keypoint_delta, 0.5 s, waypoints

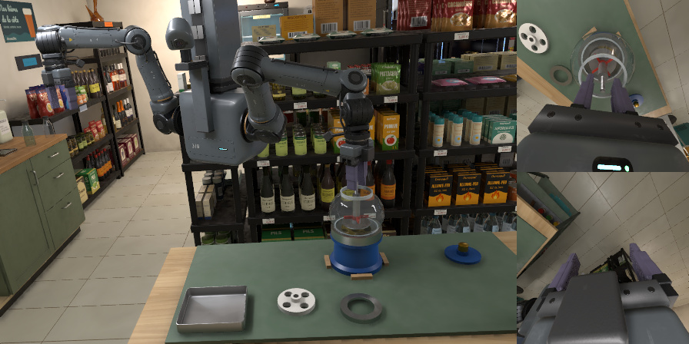R -689 207 1390, 0 100 0, -85 0 52, 94. L 249 441 1073, 0 100 0, 74 0 68, 34. Base. Camera 716, -2 34 94, 100 7 0

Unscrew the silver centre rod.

R500500500 L500547500506500493495500507 B500500500
